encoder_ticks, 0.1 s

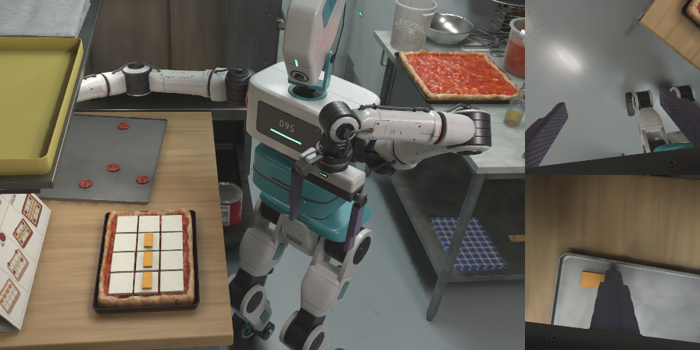R joints 81 63 -79 50 79 -82 36, 525 -630 25, 12 -14 -98, -76 -66 0, 0. L joints -25 135 49 94 132 -99 36, 406 287 303, 0 0 -100, 0 -100 0, 128. Torso joints 326. Base. Camera 1241 739 1114, -65 -48 -59, -63 77 7
2971,2763,1154,2618,2941,1116,2462,0,1763,3587,2601,3121,3545,927,2461,128,326,0,0,2048

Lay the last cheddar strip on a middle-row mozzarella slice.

2974,2767,1155,2621,2940,1111,2459,0,1763,3587,2601,3121,3545,926,2461,128,326,0,0,2048
